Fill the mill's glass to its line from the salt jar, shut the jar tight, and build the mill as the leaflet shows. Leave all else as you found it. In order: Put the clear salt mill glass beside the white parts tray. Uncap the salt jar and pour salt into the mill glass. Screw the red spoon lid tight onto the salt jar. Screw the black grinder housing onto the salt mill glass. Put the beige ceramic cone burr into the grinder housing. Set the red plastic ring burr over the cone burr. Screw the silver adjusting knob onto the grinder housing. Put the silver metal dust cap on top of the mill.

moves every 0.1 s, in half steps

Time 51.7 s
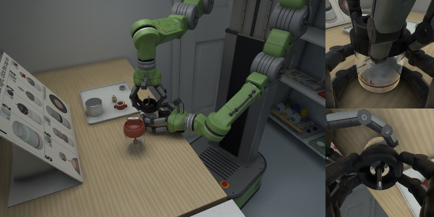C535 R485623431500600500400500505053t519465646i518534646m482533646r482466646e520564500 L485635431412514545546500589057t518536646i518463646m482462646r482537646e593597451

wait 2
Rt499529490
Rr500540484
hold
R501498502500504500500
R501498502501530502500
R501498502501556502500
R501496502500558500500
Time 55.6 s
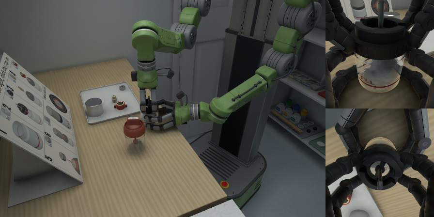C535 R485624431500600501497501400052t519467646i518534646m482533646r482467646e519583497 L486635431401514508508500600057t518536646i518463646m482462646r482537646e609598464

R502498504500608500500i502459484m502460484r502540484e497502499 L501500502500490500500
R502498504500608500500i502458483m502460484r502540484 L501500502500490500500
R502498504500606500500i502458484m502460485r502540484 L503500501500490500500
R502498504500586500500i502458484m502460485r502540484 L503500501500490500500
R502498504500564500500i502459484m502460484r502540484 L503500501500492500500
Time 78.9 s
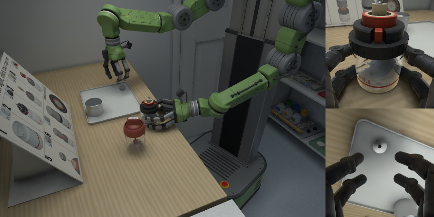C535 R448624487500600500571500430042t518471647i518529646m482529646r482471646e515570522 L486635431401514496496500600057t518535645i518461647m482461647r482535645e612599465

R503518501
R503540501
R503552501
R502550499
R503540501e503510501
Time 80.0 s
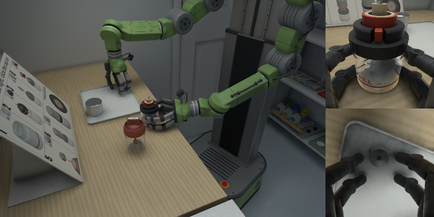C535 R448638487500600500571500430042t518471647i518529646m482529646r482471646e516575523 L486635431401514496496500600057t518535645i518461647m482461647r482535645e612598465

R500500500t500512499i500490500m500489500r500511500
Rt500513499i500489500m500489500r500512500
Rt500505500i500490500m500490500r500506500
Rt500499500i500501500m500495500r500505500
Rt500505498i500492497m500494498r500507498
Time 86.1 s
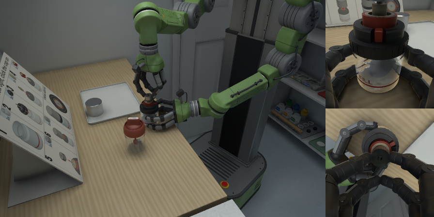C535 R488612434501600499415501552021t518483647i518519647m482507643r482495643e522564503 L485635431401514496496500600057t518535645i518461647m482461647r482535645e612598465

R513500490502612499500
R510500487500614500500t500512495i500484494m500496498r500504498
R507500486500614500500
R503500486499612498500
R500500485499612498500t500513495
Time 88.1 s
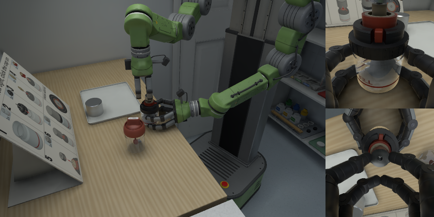C535 R481612431500600500504500400021t519483647i518519647m482507643r482495643e516573495 L486635431401514496496500600057t518535645i518461647m482461647r482535645e612599465

R505500517499614498500e504498516 Le497502499
R509500516500612500500e507502510
R511500515502612499500i500483494r500505498e507506510
R514500512502612499500e508510508
R515500509500606500500e507514506
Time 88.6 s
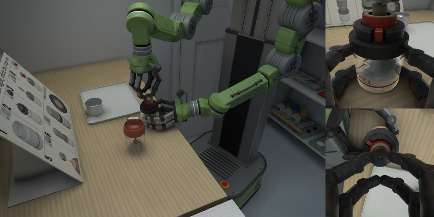C535 R483612435501600500416501446021t519483647i518519647m482507643r482494643e518574499 L486635431401514496496500600057t518535645i518461647m482461647r482535645e612599465

R509500507500568500500m500495498 Le498498501
R503500503
Rr500505498
R501500502500500500500
hold
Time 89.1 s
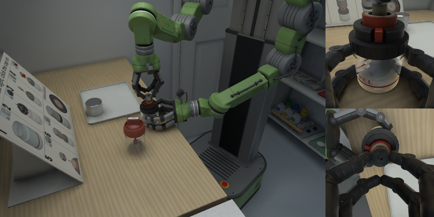C535 R484612435501600499404501473021t519483647i518519647m482507643r482494643e518575499 L486635431401514496496500600057t518535645i518461647m482461647r482535645e612599465

hold
R501498502500498500500t500511496i501486495m500496498r500504498
R501498502500496500500t500504498i500494498m500498499r500502499
Rt500499500i500501500m500501500r500499500
R500498500500492500500m500501500r500499500
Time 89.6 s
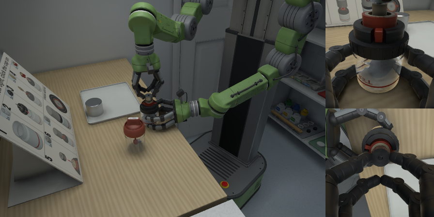C535 R484612435501600499404501471023t519482647i518521647m482507643r482494643e519575499 L486635431401514496496500600057t518535645i518461647m482461647r482535645e612599465

R495500498500456500500t500498500i500501500m500502500r500498500
R489500494500414500500t500498500i500502500m500502500r500498500
R487500490500392500500t500496500i500504500m500505501r500495501
R488500488498388501500t500493500i500508500m500513502r500486502
R490500487498388501500t500495500i500505500m500514503r500485503
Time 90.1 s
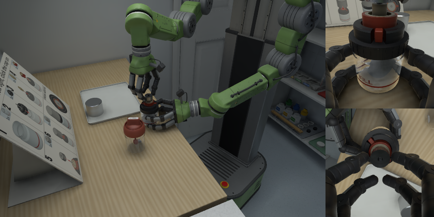C535 R481613433501600500447501415033t519477647i518526647m482513644r482487644e517571498 L486635431401514496496500600057t518535645i518461647m482461647r482535645e612599465

R494500485498390501500i500501500m500512502r500488502
R500500485498388501500r500493502
R505500485498388501500r500496501
R507500486499388503500m500502501e501476493 Le500502500
R507500486499390503500e504476494
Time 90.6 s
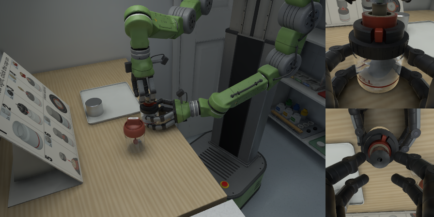C535 R481613429500600500545500411037t519474647i518527647m482525646r482475647e517566495 L486635431401514496496500600057t518535645i518461647m482461647r482535645e612599465

R511500489498390501500e505478496 Le497500499
R514498492500388500500
R516500496500388500500
R516498497498390501500
R518498501498390501500
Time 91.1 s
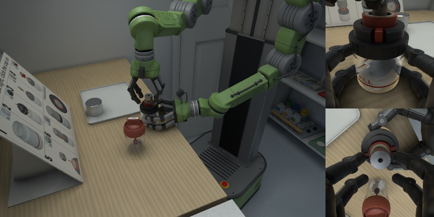C535 R484613426500600500600500492037t519474647i518527647m482526647r482474647e518561495 L486635431401514496496500600057t518535645i518461647m482461647r482535645e612599465

R517498504498388501500
R516500508500388500500
R515500511500388500500
R513500514500390500500
R509498516498390501500
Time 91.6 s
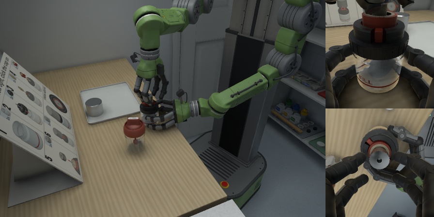C535 R488613428500600500559500581037t519474647i518527647m482526647r482474647e521558498 L486635431401514496496500600057t518535645i518461647m482461647r482535645e612599465

R507498517498390501500e506508515
R503500518498388501500e504518514
R499500518500388500500e502516510
R496498517501388502500e501510508
R494500518501388502500e499504509
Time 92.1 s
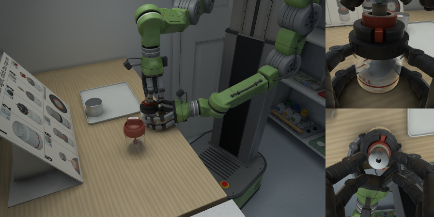C535 R489613433500600499462501592037t519474647i518527647m482526647r482474647e522560502 L486635431401514496496500600057t518535645i518461647m482461647r482535645e613600465

R491498515500388500500e499504507
R488500512500388500500e495498504
R487500510500396500500e494500502
R492498506500434500500e496502500
R499500503e497506499 Le495490498
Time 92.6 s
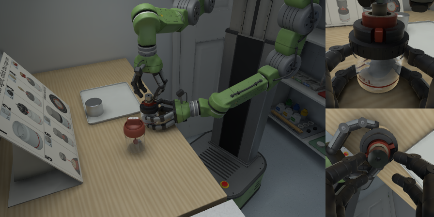C535 R486613435501600500404501528037t519474647i518527647m482526647r482474647e521561503 L486635431401514496496500600057t518535645i518461647m482461647r482535645e613600465

R501500502500496500500
R501500502
hold
hold
hold
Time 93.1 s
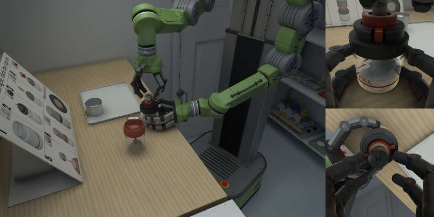C535 R486613435501600500404501527037t519474647i518527647m482526647r482474647e521561503 L486635431401514496496500600057t518535645i518461647m482461647r482535645e612598465

hold
R500498500500488500500t500503500i500497500m500497500r500503500
R499498498498478501500t500508500i500491500m500492500r500508500
R500498500498484501500t500506500i500494500m500494500r500506500
R501498502500494500500t500508497i500487496m500487496r500513496
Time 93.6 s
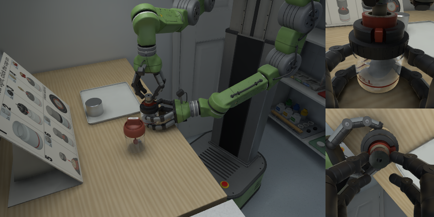C535 R486613435501600499401501517025t519480647i518521647m482521647r482480647e521561503 L486635431401514496496500600057t518535645i518461647m482461647r482535645e612598465

Rt500518492i500474488m500474488r500526488
R502498499500508500500t500527486i500462478m500463479r500537479
R508498499500546500500t500528486i500461477m500470482r500530482
R514498496500588500500t500529486i500460477
R515496494500608500500m500475485r500525485
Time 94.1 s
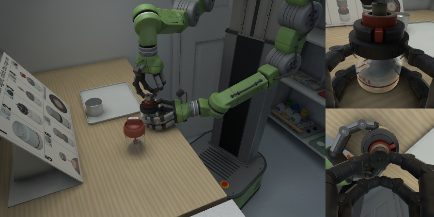C535 R487613434501600499412501547019t519483645i518518645m482505641r482495641e521562503 L485635431401514496496500600057t518535645i518461647m482461647r482535645e612598465

R513496490500612500500
R510498487500614500500
R509498485500614500500
R505498485500614500500t500527487i500462479m500476486r500523486
R502498484500614500500
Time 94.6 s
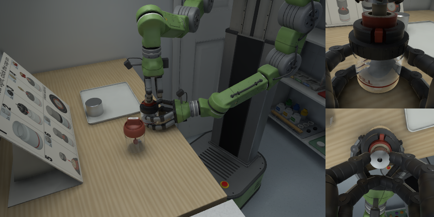C535 R489613431500600499495501600019t519483646i518518646m482505641r482495641e521567499 L486635431401514496496500600057t518535645i518461647m482461647r482535645e612598465

R497498484500614500500t500525488i500463480m500478487r500522487
R494498485500612500500i500464481r500521487
R491498489500612500500t500524489m500480488r500521488
R488498492500612500500t500523489i500465482r500520488
R486498493500614500500
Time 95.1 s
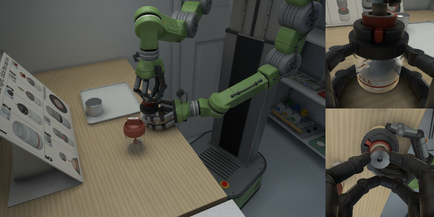C535 R487613427500600500584500555020t519483646i518518646m482505642r482495642e519571494 L485635431401514496496500600057t518535645i518461647m482461647r482535645e612598465

R485498495500614500500i500466482m500481489r500519489
R485498500500612500500
R484498503500612500500t500523489
R485498506500614500500i500467483
R487498510499614498500e492500501 Le500502500
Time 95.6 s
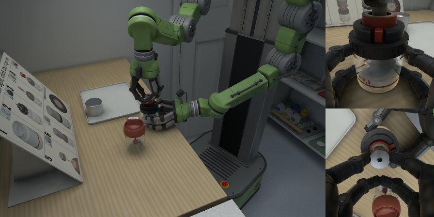C535 R483613427500600500590500456020t519483646i518518646m482505642r482495642e516575492 L485635431401514496496500600057t518535645i518461647m482461647r482535645e612598465

R488498512499612498500e493492505 Le500504500
R491498515502614499500e495496504
R494498516502614499500e499498507
R496498517500612500500e501496513 Le497500499
R501498519500612500500e504494516 Le500502500
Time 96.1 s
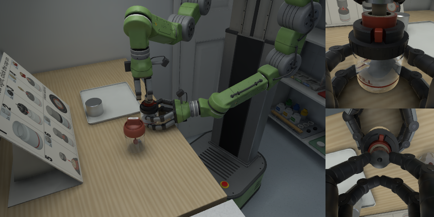C535 R481613430501600500508500400020t519483646i518518646m482505642r482495642e516574495 L485635431401514496496500600057t518535645i518461647m482461647r482535645e612599465

R503498518500614500500e504498514
R507498517500614500500e505500513 Le500502500
R511498515500612500500e505506511
R514498513499612498500e506512508
R513498510499606498500
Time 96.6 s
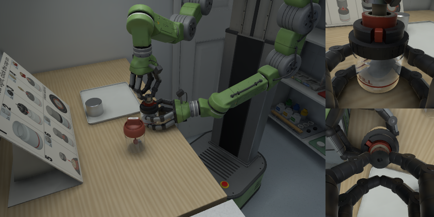C535 R483613434501600500418500442020t519483646i518518646m482505642r482495642e518575498 L485635431401514496496500600057t518535645i518461647m482461647r482535645e612599465

R509498507500568500500
R503498503500526500500
hold
hold
hold
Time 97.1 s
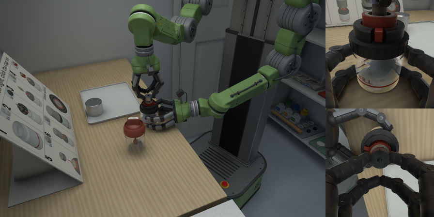C535 R484613435501600499405501470020t519483646i518518646m482505642r482495642e518577499 L485635431401514496496500600057t518535645i518461647m482461647r482535645e613600465

R501496502500498500500t500519491i500471486m500484491r500516491
Rt500508497i500487496m500493497r500507497
R501496502500498500500t500499500i500500501m500500501r500500501
R500496500500490500500t500499500i500501500m500501500r500499500
R495498498500452500500t500499499i500501499m500501499r500499499
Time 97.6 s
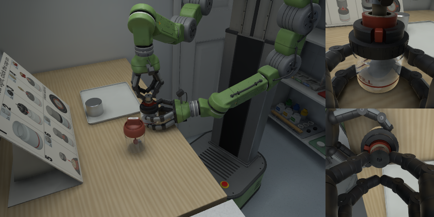C535 R484613435501600500406501466024t519480646i518520647m482507643r482493643e518576499 L485635431401514496496500600057t518535645i518461647m482461647r482535645e613600465

R489500494500408500500t500499499i500502499m500502499r500498499
R487500490500386500500t500496500i500504499m500505500r500495500
R490500487498382501500t500492501i500507500m500514503r500486503
R494500485498382501500t500494501i500504501m500515504r500485504
R497500484498380501500t500498500m500512503r500488503
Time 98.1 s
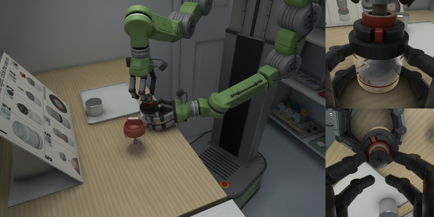C535 R481613432501600500475501403037t519473646i518526646m482518645r482482645e516571496 L485635431401514496496500600057t518535645i518461647m482461647r482535645e613600465

R502498484498382501500m500507502r500493502e498472490 Le501500502
R506498484498382501500m500504501r500496501
R509498485498382501500
R512498486498382501500
R513498490499382503500
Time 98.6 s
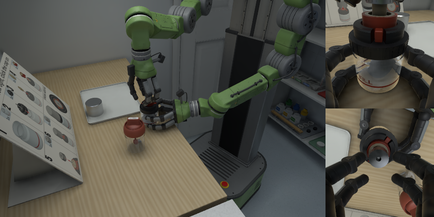C535 R482613427501600500574500433036t519474646i518526647m482526646r482475646e517565494 L485635431401514496496500600057t518535645i518461647m482461647r482535645e613600465

R517500493501382502500
R519500499500382500500
R520500500498382501500e510480509
R519500505498382501500
R516498508500380500500
